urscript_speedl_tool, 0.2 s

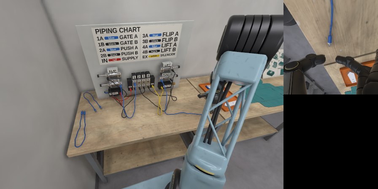R 515 666 629, 19 98 2, 14 -5 99, 26, tips 0 -26 158, 30 125 157, 0 23 160, -30 125 157. Base. Head -16 40. Camera 750, 0 64 77, 100 0 0

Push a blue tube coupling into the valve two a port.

speedl(in_tool([0.071, -0.008, 0.057, -0.05, -0.19, 0.00]), a=5)
rq_move(212)
set_thumb([0.000, 0.000, 0.000])
set_index([0.000, 0.000, 0.000])
set_middle([0.000, 0.000, 0.000])
set_ring([0.000, 0.000, 0.000])
set_base([0.000, 0.000, 0.00])
set_head([0.00, 0.00])
